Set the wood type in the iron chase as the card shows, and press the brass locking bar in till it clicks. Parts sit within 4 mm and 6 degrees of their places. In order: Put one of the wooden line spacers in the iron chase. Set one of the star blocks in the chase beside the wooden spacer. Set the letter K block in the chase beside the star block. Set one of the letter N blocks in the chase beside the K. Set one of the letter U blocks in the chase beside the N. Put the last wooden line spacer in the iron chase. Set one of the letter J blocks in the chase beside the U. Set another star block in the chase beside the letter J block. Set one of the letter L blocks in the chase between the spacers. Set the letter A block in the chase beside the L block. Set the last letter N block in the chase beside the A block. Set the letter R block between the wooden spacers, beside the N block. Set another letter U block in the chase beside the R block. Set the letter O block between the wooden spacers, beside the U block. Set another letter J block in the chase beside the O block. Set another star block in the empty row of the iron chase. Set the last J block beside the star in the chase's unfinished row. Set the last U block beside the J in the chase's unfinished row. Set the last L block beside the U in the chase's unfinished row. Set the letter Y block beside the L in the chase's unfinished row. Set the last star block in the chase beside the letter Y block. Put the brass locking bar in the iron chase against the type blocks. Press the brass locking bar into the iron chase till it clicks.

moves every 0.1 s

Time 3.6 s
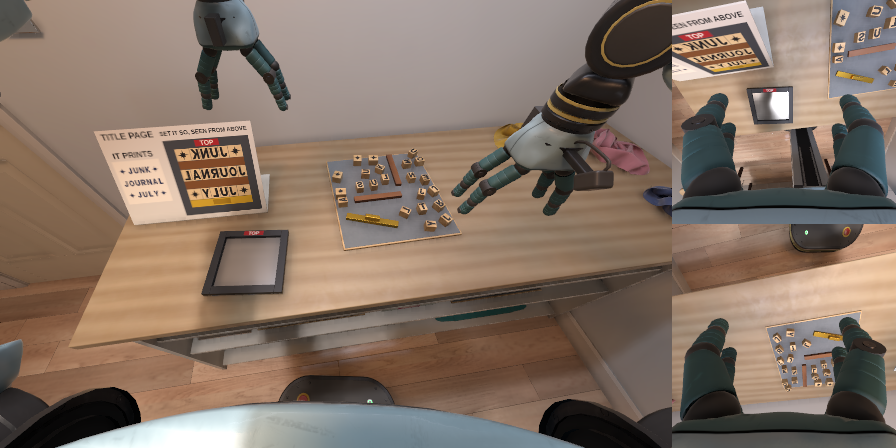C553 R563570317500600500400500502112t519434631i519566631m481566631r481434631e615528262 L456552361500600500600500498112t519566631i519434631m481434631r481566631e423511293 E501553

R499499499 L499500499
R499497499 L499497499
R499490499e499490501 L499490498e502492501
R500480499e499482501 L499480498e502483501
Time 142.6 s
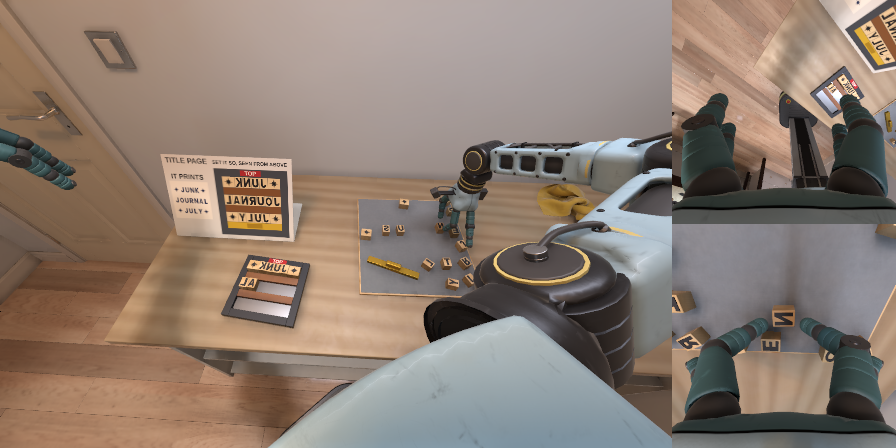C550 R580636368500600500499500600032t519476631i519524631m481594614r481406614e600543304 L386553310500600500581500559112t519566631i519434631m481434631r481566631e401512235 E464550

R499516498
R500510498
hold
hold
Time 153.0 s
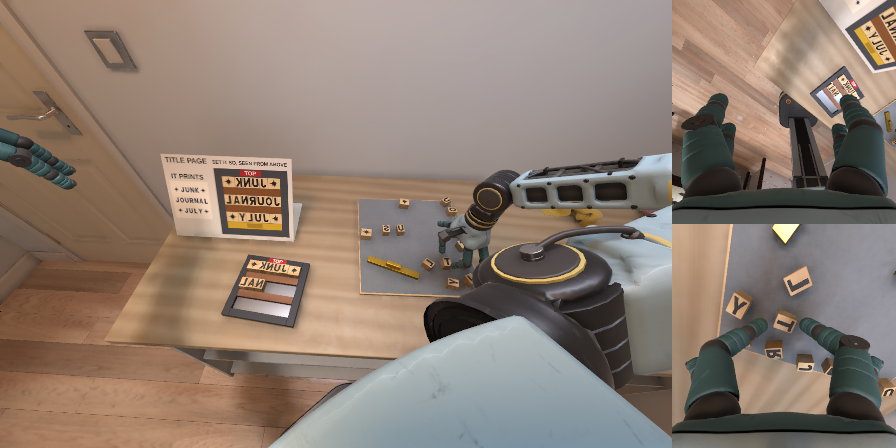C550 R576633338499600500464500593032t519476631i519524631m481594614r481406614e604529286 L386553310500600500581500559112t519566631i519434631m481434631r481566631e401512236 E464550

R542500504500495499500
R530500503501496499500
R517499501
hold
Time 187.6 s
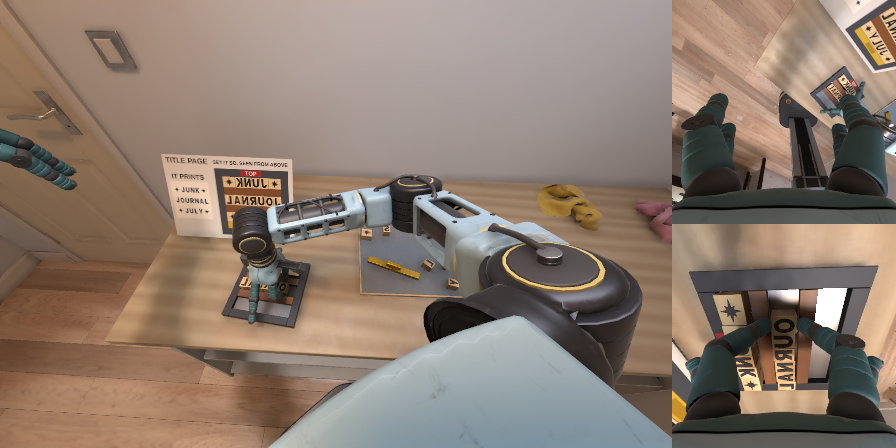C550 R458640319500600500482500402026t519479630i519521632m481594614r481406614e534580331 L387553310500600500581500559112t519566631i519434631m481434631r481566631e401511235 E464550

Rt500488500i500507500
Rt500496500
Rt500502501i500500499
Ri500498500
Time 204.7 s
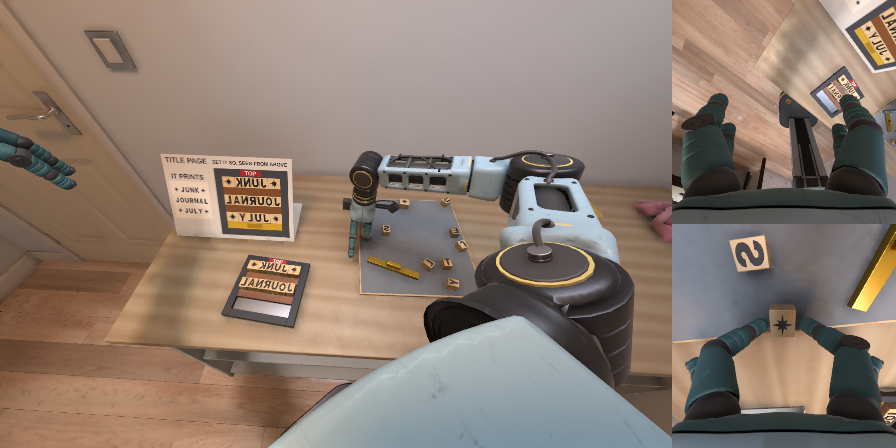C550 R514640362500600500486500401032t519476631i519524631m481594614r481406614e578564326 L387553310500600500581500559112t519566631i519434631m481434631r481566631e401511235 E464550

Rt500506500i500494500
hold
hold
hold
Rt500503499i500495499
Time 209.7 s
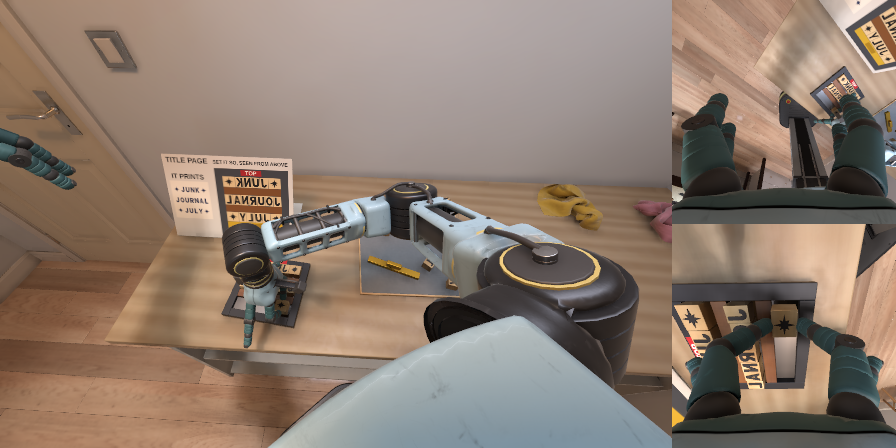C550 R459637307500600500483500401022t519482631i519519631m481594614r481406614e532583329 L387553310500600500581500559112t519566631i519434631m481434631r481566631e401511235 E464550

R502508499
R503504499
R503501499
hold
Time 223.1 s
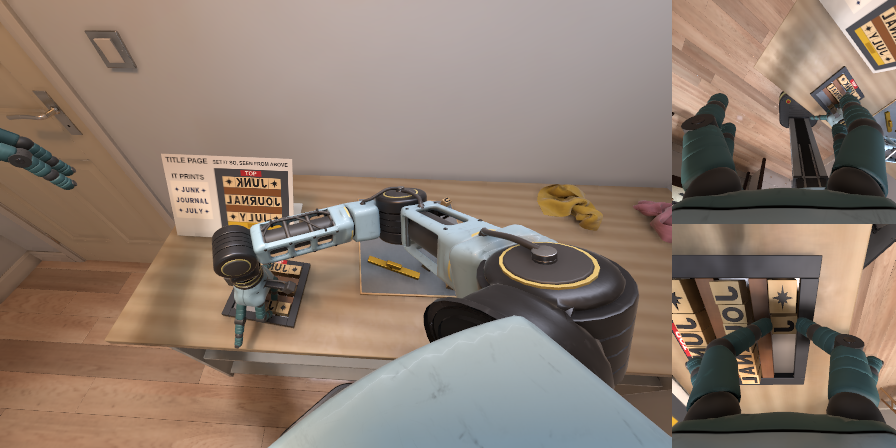C550 R454639307500600500485500401022t519481631i519519631m481594613r481406614e528584328 L387553310500600500581500559112t519566631i519434631m481434631r481566631e401511235 E464550

hold
hold
hold
Rt500493500i500506500
Rt500488500i500507500
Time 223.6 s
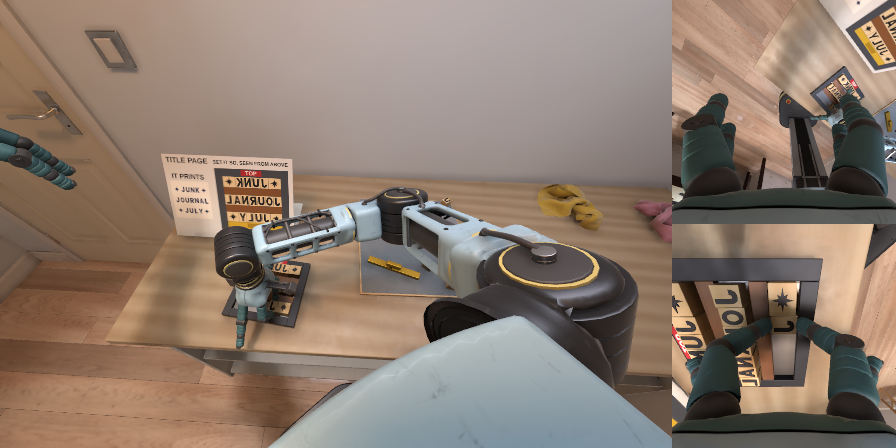C550 R454640307500600500485500401024t519480631i519520631m481594613r481406614e528584328 L387553310500600500581500559112t519566631i519434631m481434631r481566631e401511235 E464550

Rt500488499i500507500
Rt500496500i500504500
Rt500503500i500500499
Rt500505501i500498500
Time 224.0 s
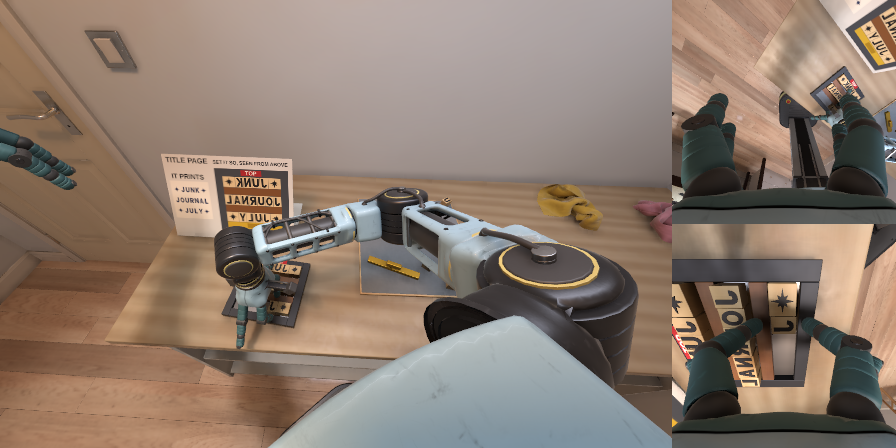C550 R454640307500600500485500401038t519471631i519526631m481594613r481406614e528584328 L387553310500600500581500559112t519566631i519434631m481434631r481566631e401511235 E464550

Rt500504500i500498500
hold
hold
R501490499t500501500
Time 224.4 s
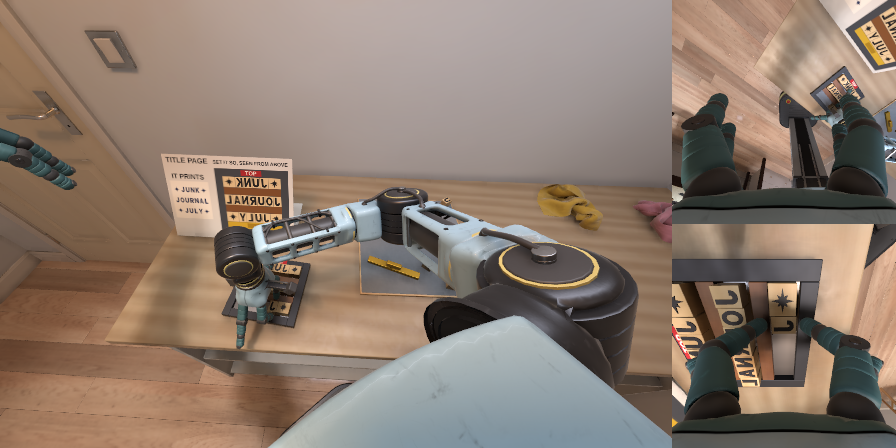C550 R454640307500600500485500401033t519475631i519524631m481594613r481406614e528584328 L387553310500600500581500559112t519566631i519434631m481434631r481566631e401511235 E464550

R503481501500502500500
R516478509500512500500
R531482518500525500500
R545489527500537500500
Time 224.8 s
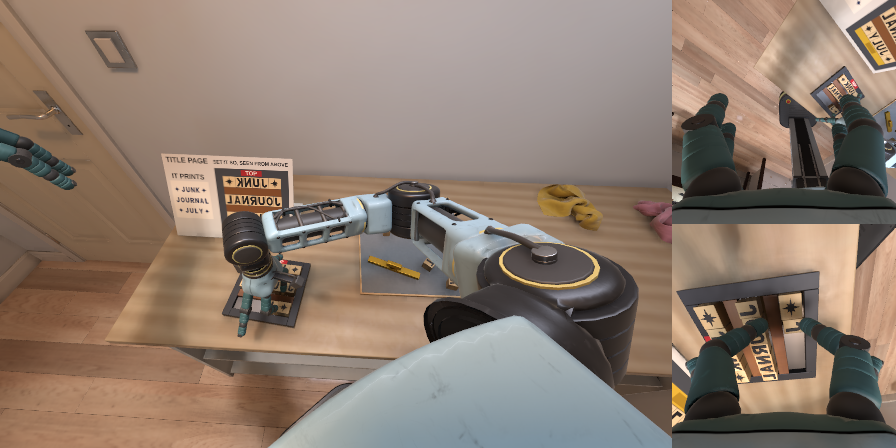C550 R461633311499600500467500405032t519476631i519524631m481594613r481406614e533582330 L387553310500600500581500559112t519566631i519434631m481434631r481566631e402511235 E464550

R553495532500544499500
R557499534500547499500
R558500534500548499500
R557500534500548499500e559482495
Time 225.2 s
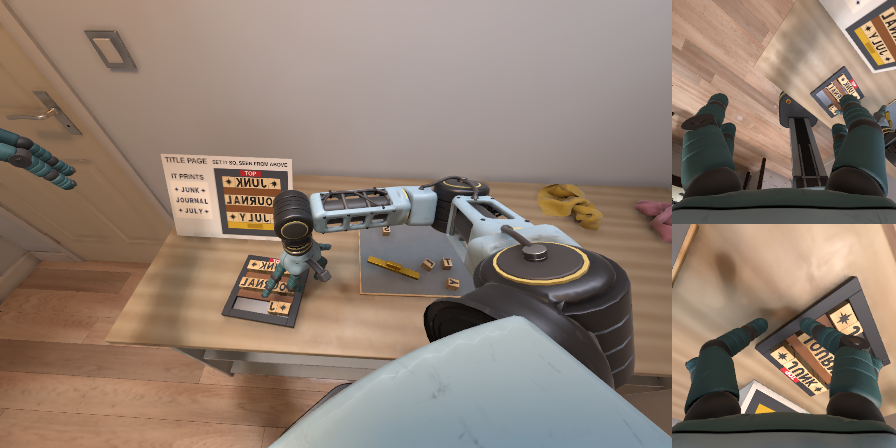C550 R480632323499600500422499437032t519476631i519524631m481594613r481406614e553580330 L387553310500600500581500559112t519566631i519434631m481434631r481566631e401511235 E464550

R557500534500548499500
R557500535500548499500
R557500534500548499500
R557500534500548500500
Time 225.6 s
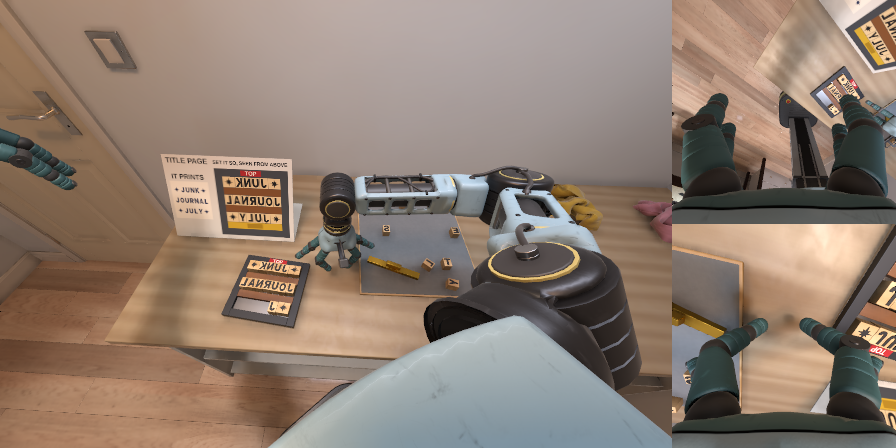C550 R499632335500600500400500490032t519476631i519524631m481594613r481406614e573572326 L387553310500600500581500559112t519566631i519434631m481434631r481566631e401511235 E464550

R557500534500548500500
R557500535500548499500
R557499534500547499500
R556499534500547499500
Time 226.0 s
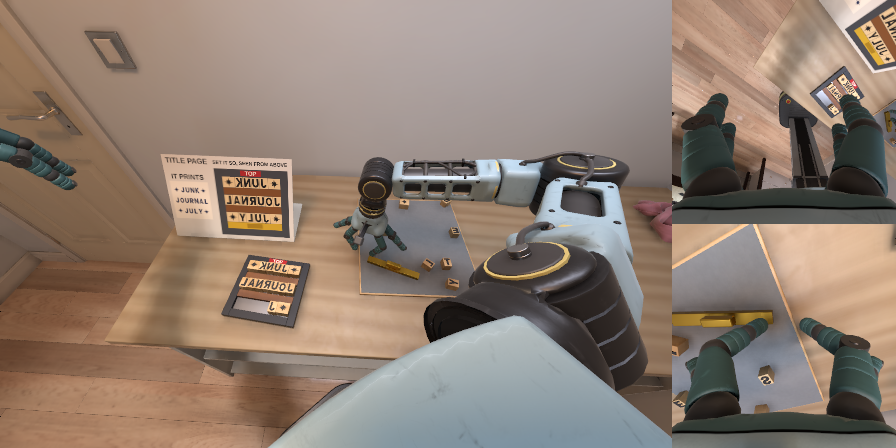C550 R519633347500600499411500546032t519476631i519524631m481594613r481406614e587561320 L387553310500600500581500559112t519566631i519434631m481434631r481566631e401512235 E464550

R556499534500547499500
R557499534501548499500
R557499534501548500500
R557499534501548500500
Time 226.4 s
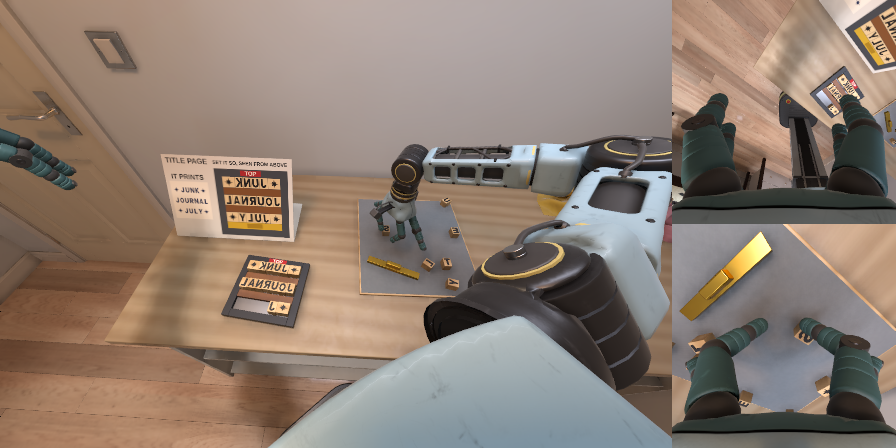C550 R538633359499600500451500587032t519476631i519524631m481594613r481406614e593551314 L387553310500600500581500559112t519566631i519434631m481434631r481566631e401512235 E464550

R556499534500547500500
R556499534500547499500
R557500534500547499500
R557500533501548499500
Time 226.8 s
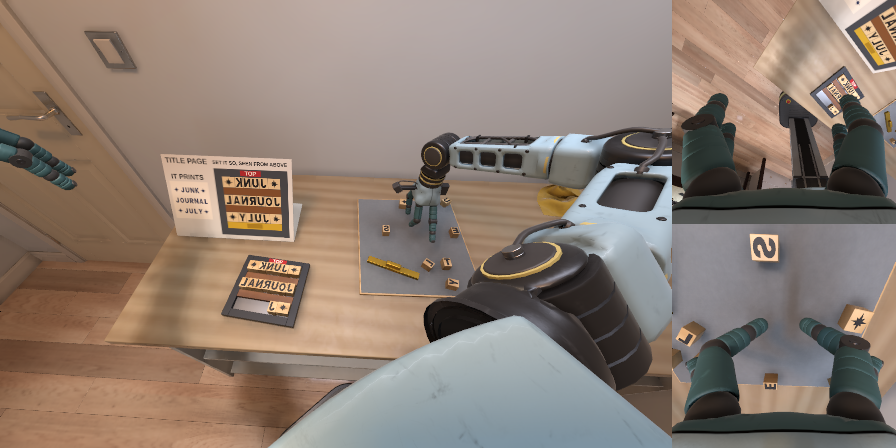C550 R555633370499600499499501600032t519476631i519524631m481594613r481406614e595547312 L387553310500600500581500559112t519566631i519434631m481434631r481566631e401512235 E464550

R557500533501548499500
R556499533501548499500
R555500533501547499500
R551500530501543499500
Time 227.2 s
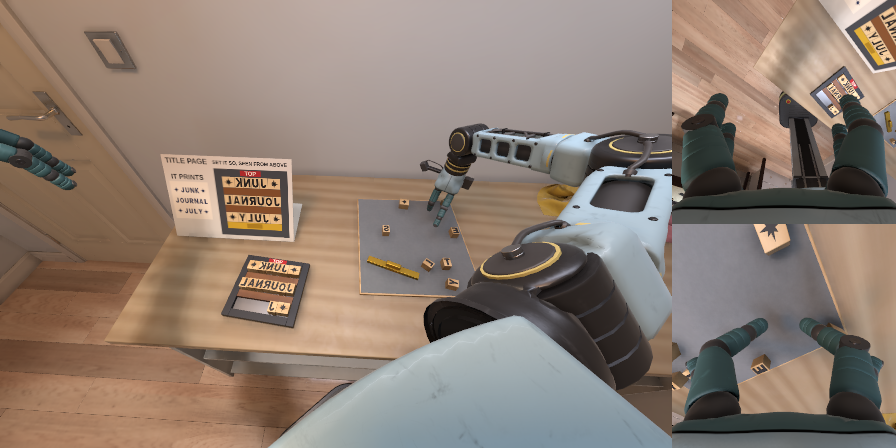C550 R577633384499600499560501580032t519476631i519524631m481594613r481406614e594550314 L386553310500600500581500559112t519566631i519434631m481434631r481566631e401512235 E464550

R545500526500538499500
R535500520500530499500
R525500515501522499500
R514499508501513499500
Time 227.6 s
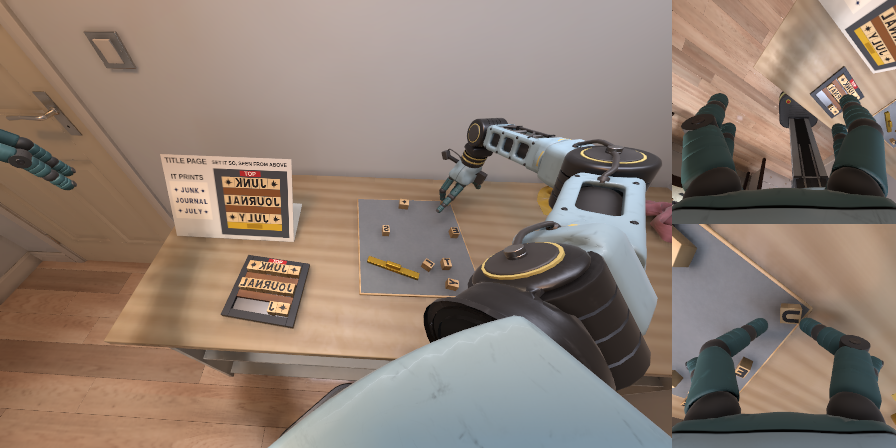C550 R589633391499600500584501554032t519476631i519524631m481594613r481406614e590556317 L386553309500600500581500559112t519566631i519434631m481434631r481566631e401512235 E464550

hold
hold
hold
hold
R500500499
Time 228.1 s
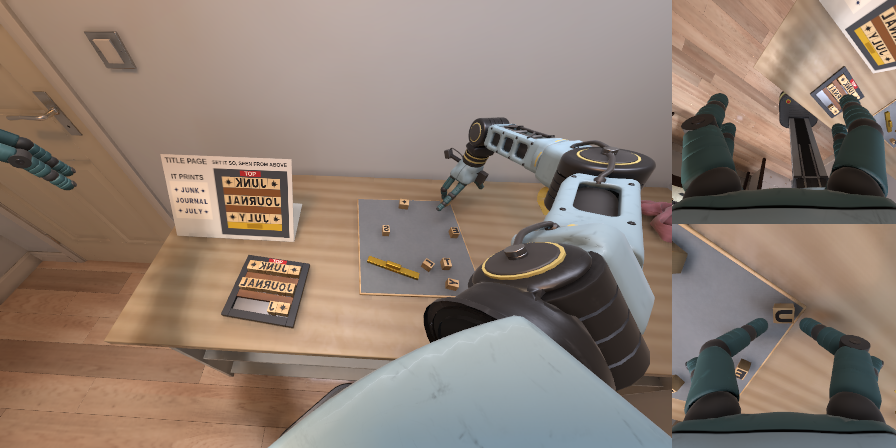C550 R590633392500600500586500552032t519476631i519524631m481594613r481406614e589557318 L386553309500600500581500559112t519566631i519434631m481434631r481566631e401512235 E464550

hold
hold
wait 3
R499498498
R499498497
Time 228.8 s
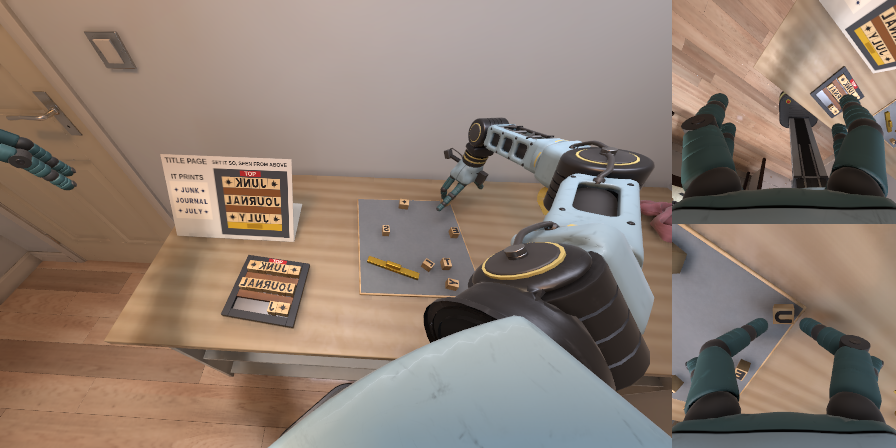C550 R590633392500600500586500552032t519476631i519524631m481594613r481406614e589557318 L386553310500600500581500559112t519566631i519434631m481434631r481566631e401512235 E464550

R499498497
hold
hold
hold
R500507498
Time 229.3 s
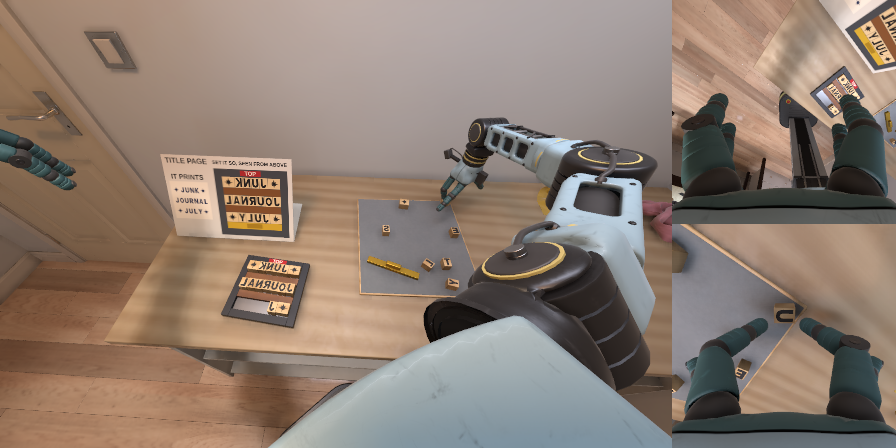C550 R590633392500600500586500552032t519476631i519524631m481594613r481406614e589557318 L386553310500600500581500559112t519566631i519434631m481434631r481566631e401512235 E464550

R500514498500501500500
R500518498
R500516498
R500510498
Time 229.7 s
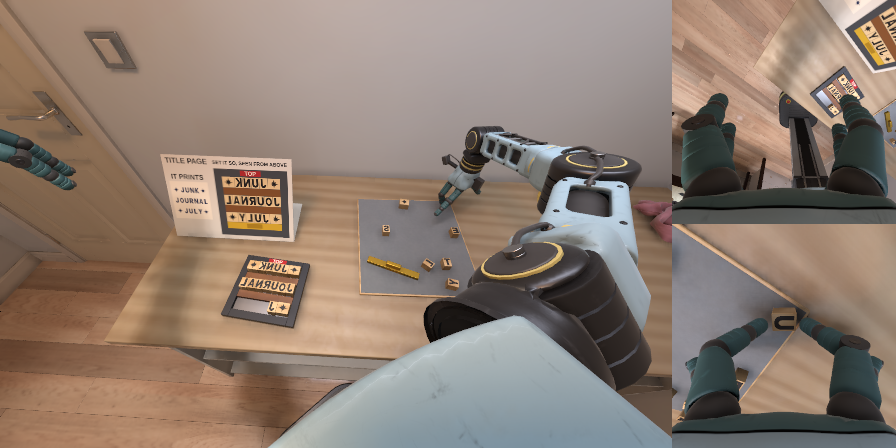C550 R590639391500600500586501551032t519476631i519524631m481594613r481406614e588559318 L386553310500600500581500559112t519566631i519434631m481434631r481566631e401512235 E464550

hold
hold
hold
Rt500506500i500494500
hold
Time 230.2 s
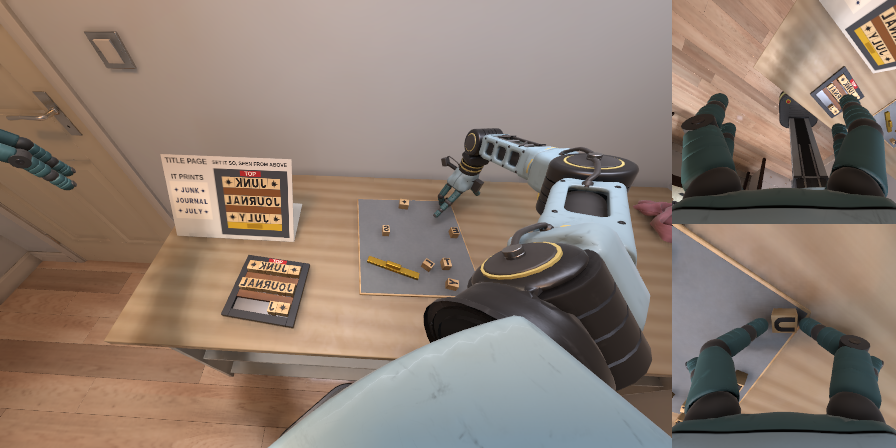C550 R590640391500600500586500551032t519476631i519524631m481594613r481406614e588560319 L386553309500600500581500559112t519566631i519434631m481434631r481566631e401512235 E464550

hold
hold
Rt500503500i500496499
Rt500504500i500494499
Rt500505499i500492498
Rt500506498i500491497
Ri500490497
Rt500506498
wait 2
R500490499
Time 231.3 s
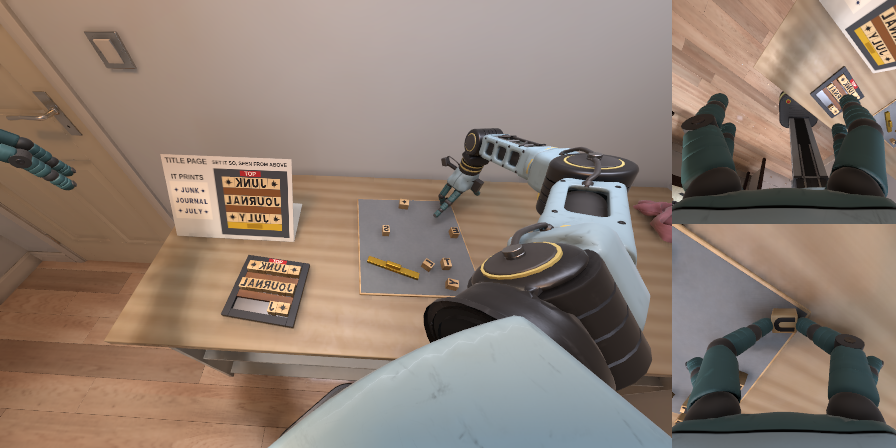C550 R590640391500600500586500551022t519482631i519519632m481594613r481406614e588560319 L386553310500600500581500559112t519566631i519434631m481434631r481566631e401512235 E464550

R498480498
R488473492500498500500
R475472483500495500500
R462480473500493500500
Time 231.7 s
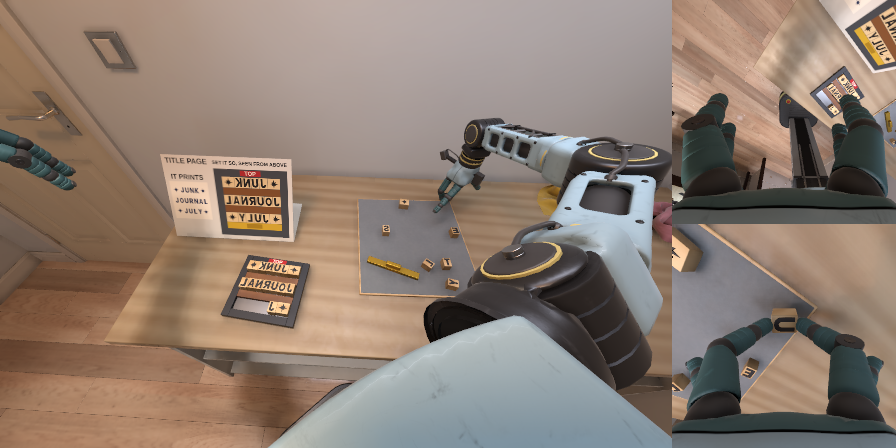C550 R585631389500600500584500554022t519482631i519519632m481594613r481406614e591554316 L386553309500600500581501559112t519566631i519434631m481434631r481566631e401512235 E464550

R452490466500491500500
R446497463499490501500
R444500462499489501500e507489491
R443500462499489501500e505497494
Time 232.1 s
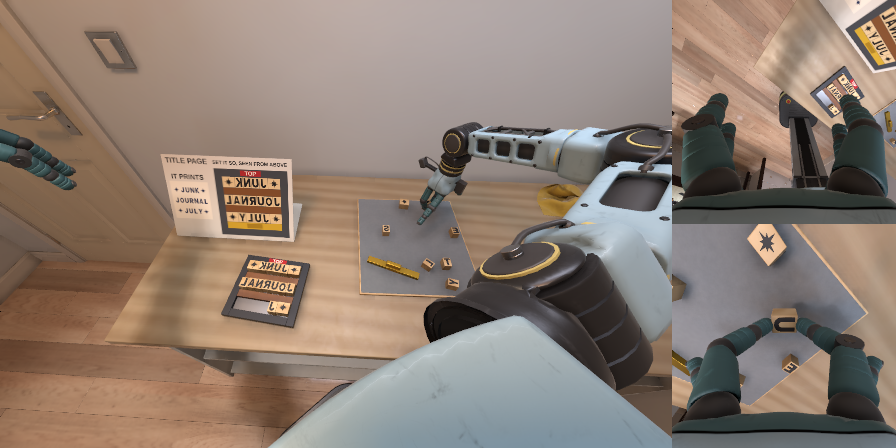C550 R570630378501600500578499562022t519482631i519519632m481594613r481406614e595546312 L386553310500600500581500559112t519566631i519434631m481434631r481566631e401512235 E464550

R443500462499489501500e502498496
R443500462499489501500e499503502
R443501462499490501500
R443500462500490501500
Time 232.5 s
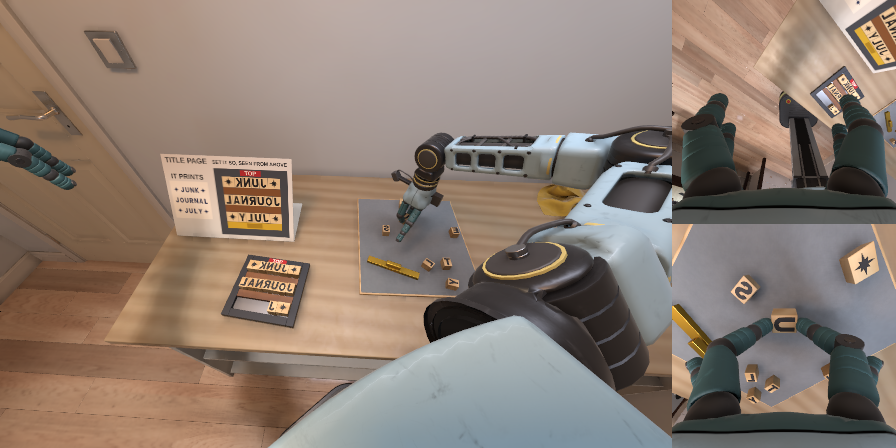C550 R548630364501600500569499573022t519482631i519519632m481594613r481406614e596546311 L386553310500600500581500559112t519566631i519434631m481434631r481566631e401512235 E464550

R443500462500489501500
R444500462500489501500
R444500463499489501500
R444500463499490501500
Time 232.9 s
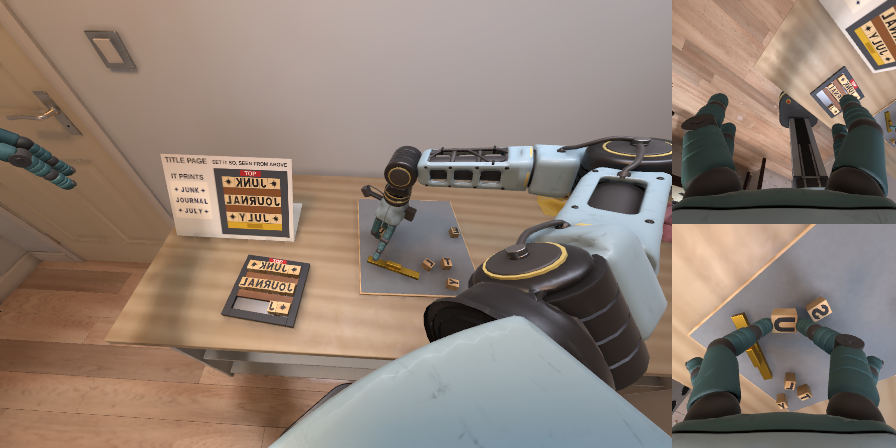C550 R529631352500600500559500581022t519482631i519519632m481594613r481406614e593551315 L387553310500600500581500559112t519566631i519434631m481434631r481566631e401511235 E464550

R443500463499490500500
R443500463500489500500
R444500462500489500500
R444500463500489501500
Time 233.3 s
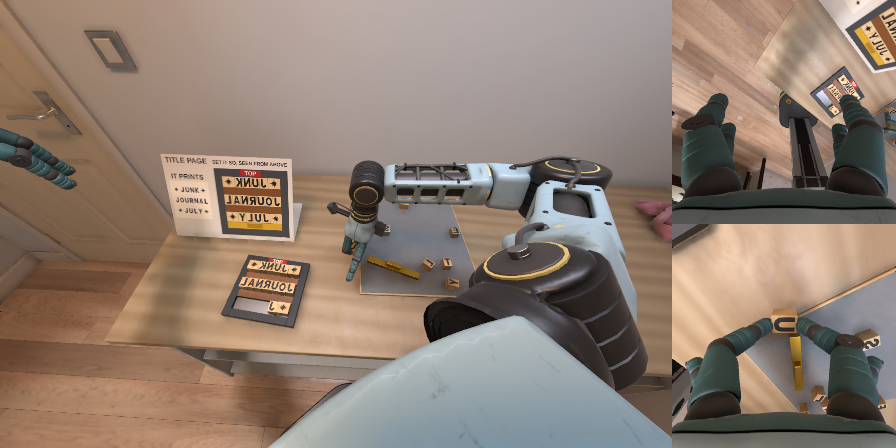C550 R509631339501600500548500588022t519482631i519519632m481594613r481406614e584564321 L387553310500600500581501559112t519566631i519434631m481434631r481566631e401511235 E464550

R445500463500490501500e457535518
R444500462500490501500
R444500463500489501500
R444500463500489501500
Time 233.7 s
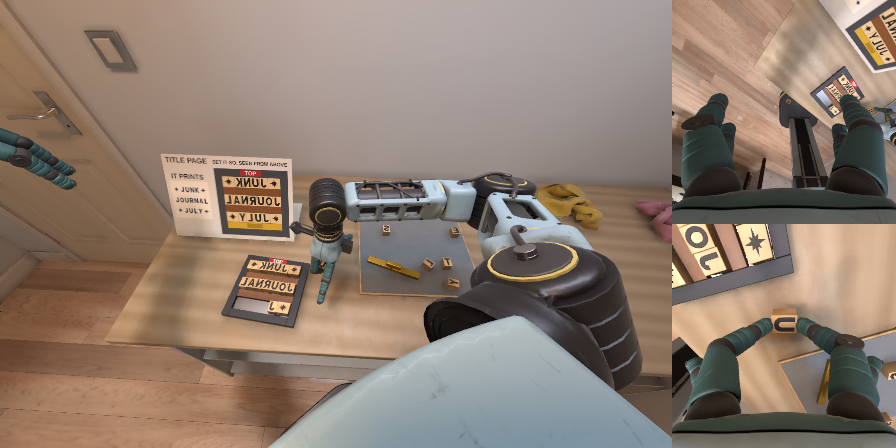C550 R492631328500600500538500592022t519482631i519519632m481594613r481406614e569576327 L387553310500600500581501559112t519566631i519434631m481434631r481566631e401511235 E464550

R444500463500489501500
R445500462500490500500
R445500463500490501500
R449500466500490501500e442512497
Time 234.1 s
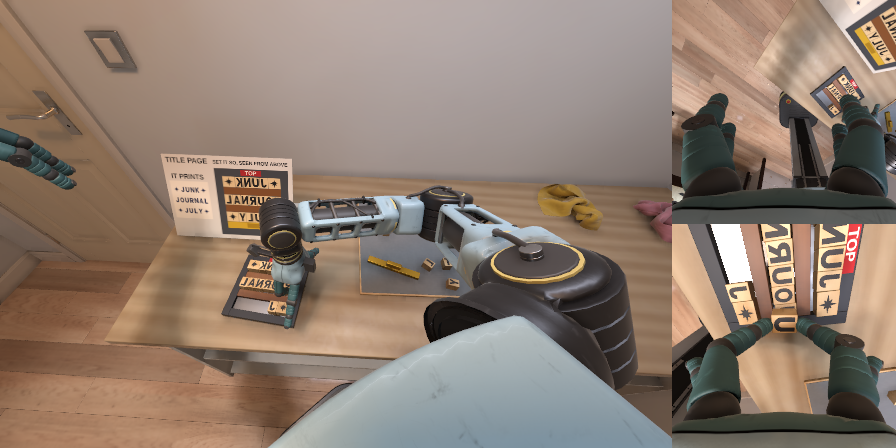C550 R473632316501600500526500597022t519482631i519519632m481594613r481406614e548585328 L387553310500600500581500559112t519566631i519434631m481434631r481566631e401511235 E464550

R455500469500491501500e449507496
R465499476500493501500
R475499482500495501500
R486499490
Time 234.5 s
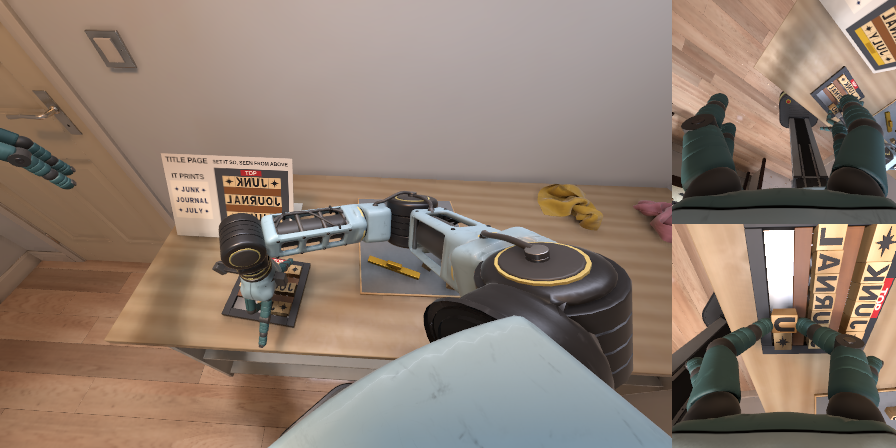C550 R460632307500600500517500599022t519482631i519519632m481594613r481406614e533587327 L387553310500600500581500559112t519566631i519434631m481434631r481566631e402511235 E464550

hold
hold
hold
hold
hold
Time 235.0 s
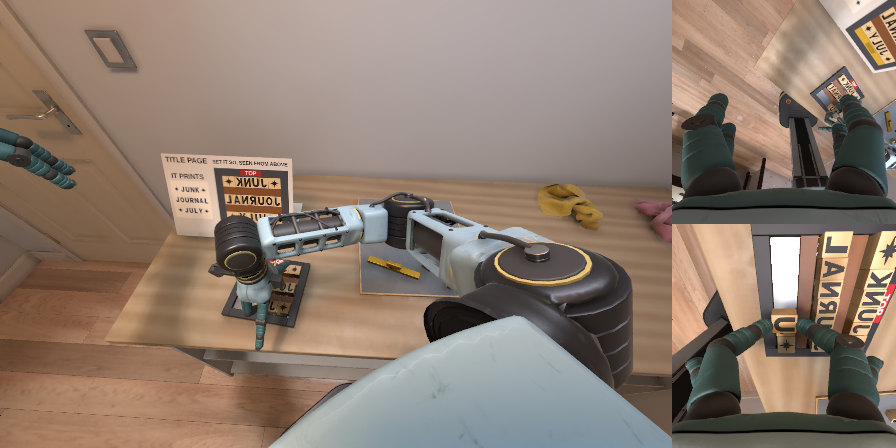C550 R458632306500600500516500599022t519482631i519519632m481594613r481406614e531587327 L387553310500600500581500559112t519566631i519434631m481434631r481566631e401511235 E464550

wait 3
R502500500
hold
hold
R501500500
hold
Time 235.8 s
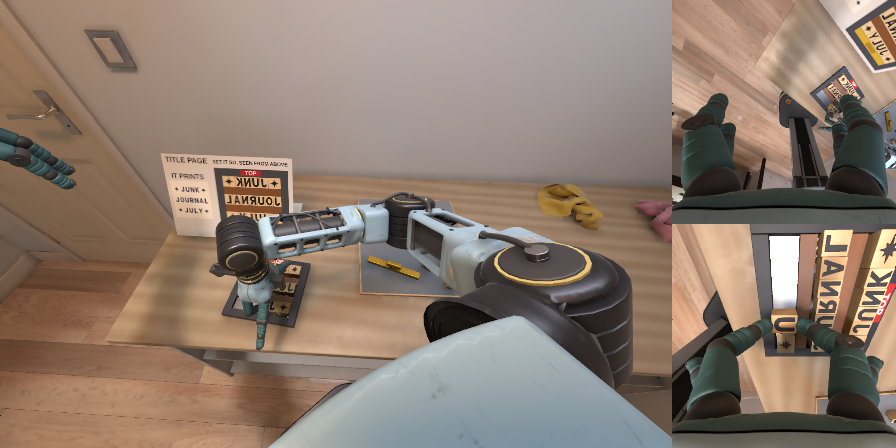C550 R458632306500600500516500599022t519482631i519519632m481594613r481406614e531587327 L387553310500600500581500559112t519566631i519434631m481434631r481566631e401511235 E464550

hold
R501505499
R501510499
R501515500
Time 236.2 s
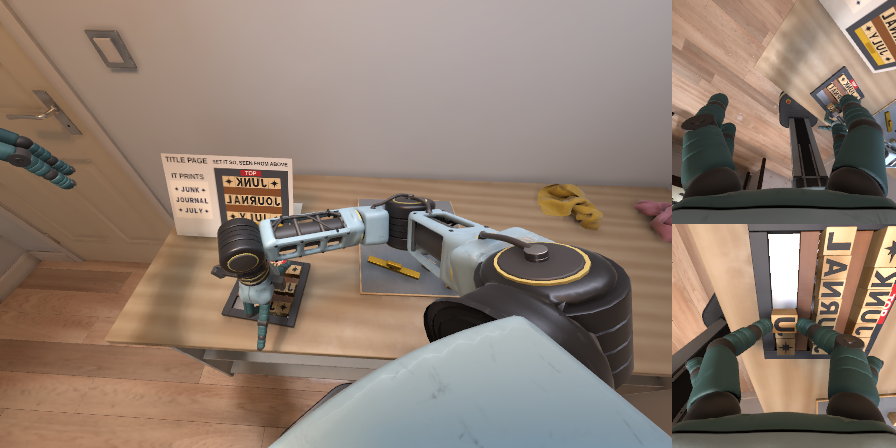C550 R458634306500600500516500599022t519482631i519519632m481594613r481406614e532588326 L387553310500600500581500559112t519566631i519434631m481434631r481566631e401511235 E464550

R501515500
R500514499
R501511499
R502508499
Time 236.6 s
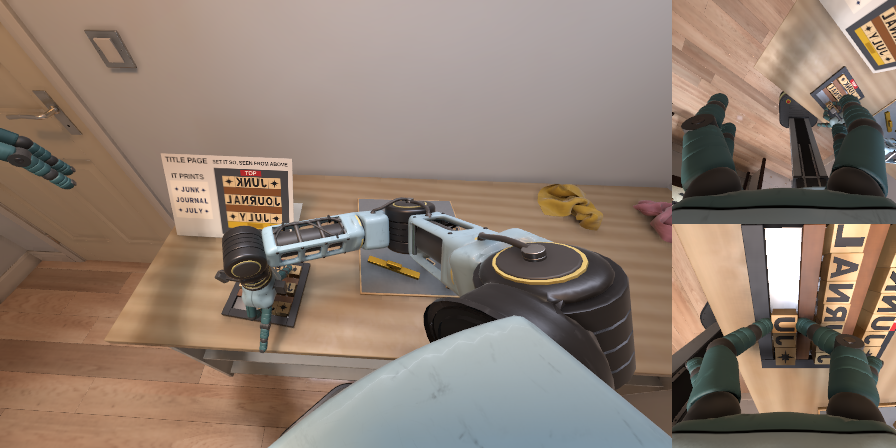C550 R458638306500600500516500599022t519482631i519519632m481594613r481406614e532589325 L387553310500600500581500559112t519566631i519434631m481434631r481566631e401511235 E464550

R503504499
R503501499
hold
hold
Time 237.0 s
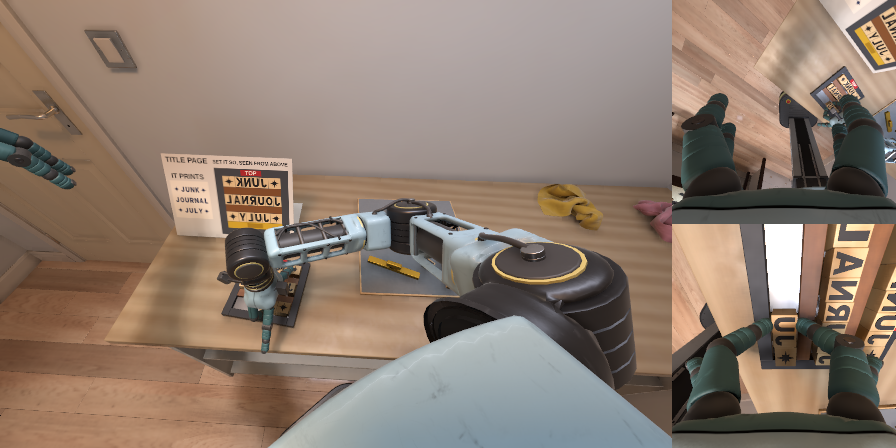C550 R459640306500600500516500599022t519482631i519519632m481594613r481406614e533590325 L387553310500600500581500559112t519566631i519434631m481434631r481566631e401511235 E464550

hold
Rt500493500i500506500
Rt500488500i500507500
Rt500488499i500507500
Rt500495500
